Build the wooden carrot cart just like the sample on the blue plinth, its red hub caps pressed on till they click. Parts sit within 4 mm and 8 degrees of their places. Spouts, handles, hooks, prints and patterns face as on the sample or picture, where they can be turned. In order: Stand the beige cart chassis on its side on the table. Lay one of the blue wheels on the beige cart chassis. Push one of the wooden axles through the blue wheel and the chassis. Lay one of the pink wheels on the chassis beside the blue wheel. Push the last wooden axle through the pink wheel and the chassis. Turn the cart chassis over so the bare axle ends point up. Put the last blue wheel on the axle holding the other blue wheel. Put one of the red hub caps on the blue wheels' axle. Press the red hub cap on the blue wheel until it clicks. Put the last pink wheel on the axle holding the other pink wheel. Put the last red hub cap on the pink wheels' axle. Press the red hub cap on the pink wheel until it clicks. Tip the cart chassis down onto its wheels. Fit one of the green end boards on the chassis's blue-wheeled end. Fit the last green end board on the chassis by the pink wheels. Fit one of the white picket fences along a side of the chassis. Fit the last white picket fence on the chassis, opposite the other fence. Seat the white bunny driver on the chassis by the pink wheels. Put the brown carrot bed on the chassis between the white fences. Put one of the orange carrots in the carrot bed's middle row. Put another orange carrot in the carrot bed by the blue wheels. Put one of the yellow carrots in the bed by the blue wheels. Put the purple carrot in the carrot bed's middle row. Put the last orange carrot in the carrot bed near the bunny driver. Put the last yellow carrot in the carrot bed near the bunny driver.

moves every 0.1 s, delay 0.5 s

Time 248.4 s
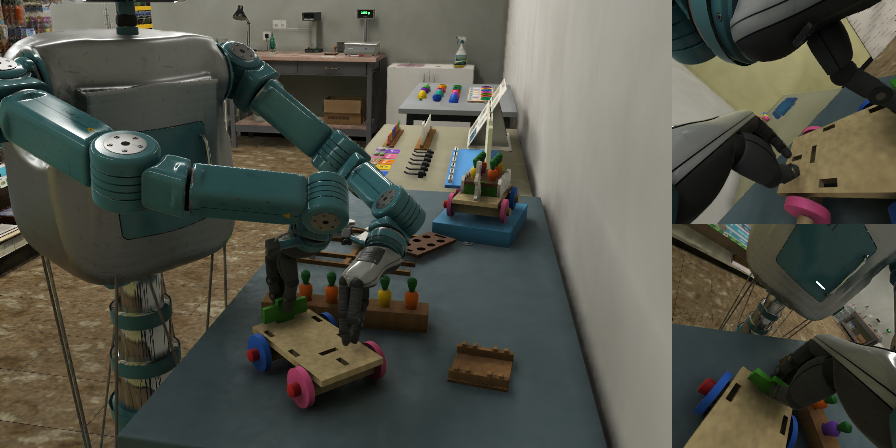C519 R479614495498600502449498586003t516536624i525553626m506555625e428554474 L506615469486593466536537585005t515467625i516439626m506457574e503573573

R501508500
R500509500
R500510500 Lt499503501
R500510499t504533483i495481491 Lt499504501
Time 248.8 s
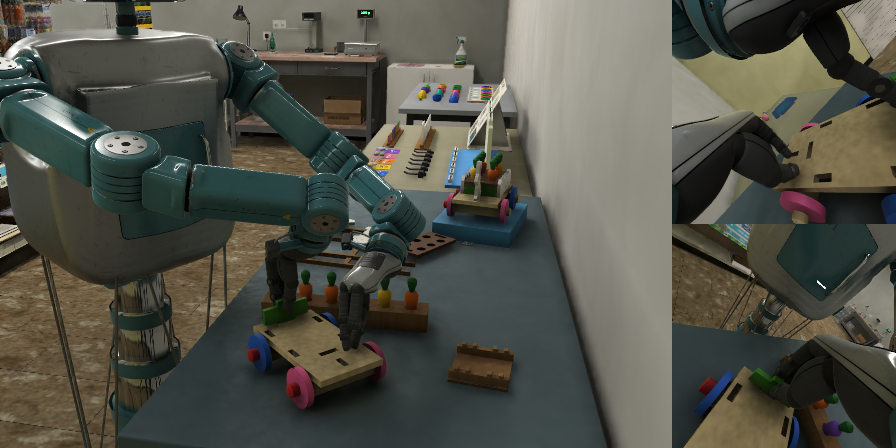C519 R479615495498600501449498586002t515537624i524553626m504554625e428554474 L506617469486593465536537585003t515466624i516439626m506457574e502574572

R500510499500500501500
hold
R500510500 Lt499505501
hold
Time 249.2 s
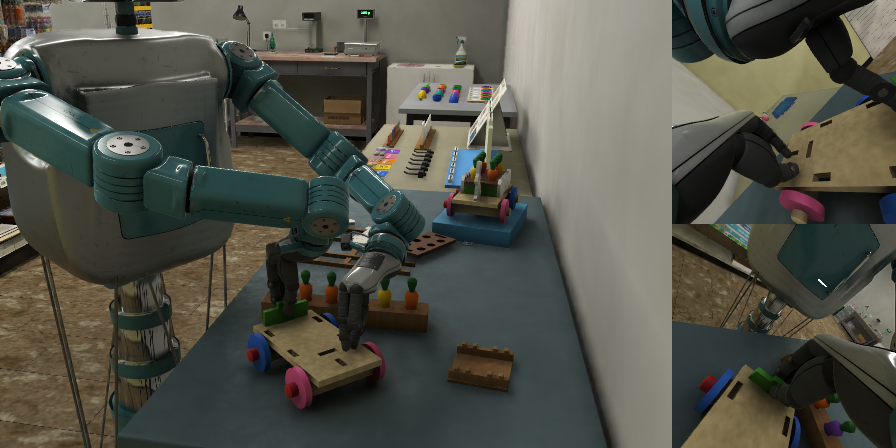C519 R479616496498600502449498586001t515537624i524552626m505554625e428555475 L506617469486593465536537585002t515465624i516439626m506457574e501574572

hold
Lt500506501
hold
hold
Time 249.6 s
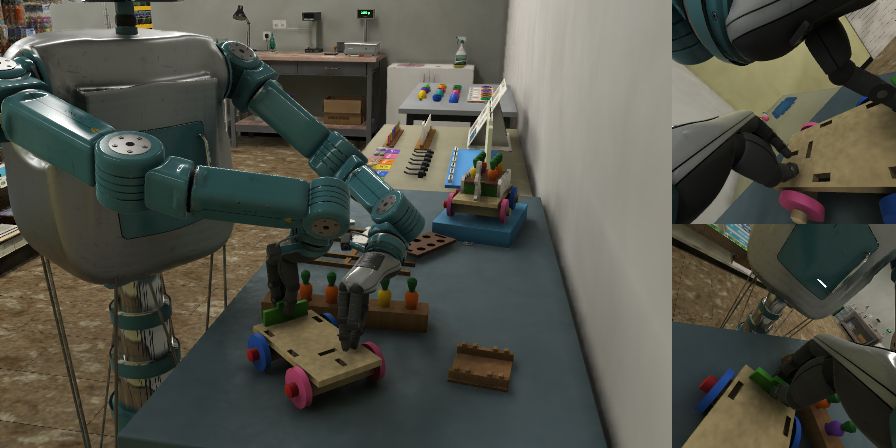C519 R479616496497600502449497586001t514537624i523553626m505554624e429555476 L506617469486593465536537585002t515465624i516439626m506457574e501574572

R500505500t502517494i498490496m500493496 L500502500
R500501500t500499500i500499500m500499500 L500501499t500506502
R501501500i500501500m500501500
R500500500t500499500i500501500m500501500 L500501500
R500496500t500499500i500503500m500502500 L500496501
R500491499t500499500i500506501m500503500 L501488502
R501483499t501493499i500514499m500509500 L502476502t500500499
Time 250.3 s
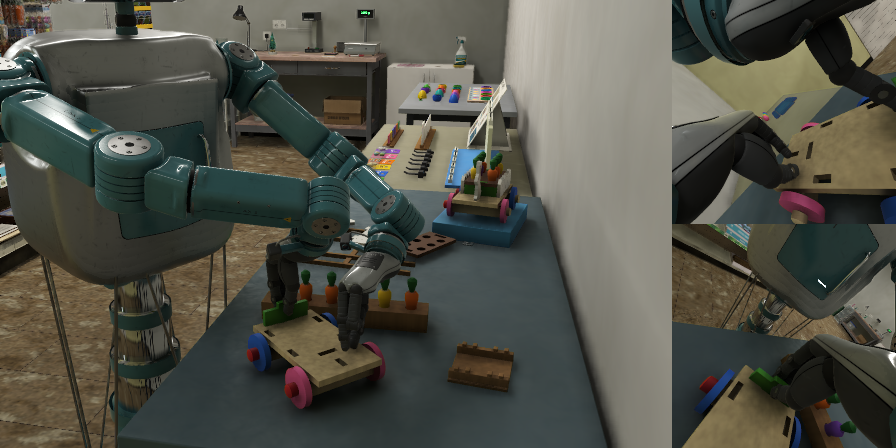C519 R479615496497600501449497586003t514536624i523553626m505555625e428555475 L505617469486593466536537585005t515467624i516439626m506457574e502574572

R500478500t501492499i501516498m501508500 L500469504i499498500
R500471501t501496500i501511499e498484491 L497473518501500499500t500504499i499493500e518490523
R500468500t501500501i501503500 L494481534502500499500t500510500i499487500
R500473500 L493491547503501499500t500515500i500484500
